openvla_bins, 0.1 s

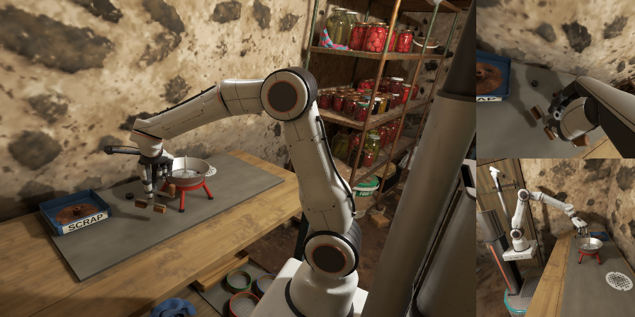R -306 115 1030, -7 92 40, -15 -40 90, 12, tips 22 50 176, 34 83 178, 9 85 178, -14 59 80, -31 59 73. Base. Camera 662, 8 -92 -39

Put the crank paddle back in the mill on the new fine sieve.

134 110 128 128 126 127 0 128 130 127 128 127 128 128 127 128 128 128 128 128 128 128 128 128 128
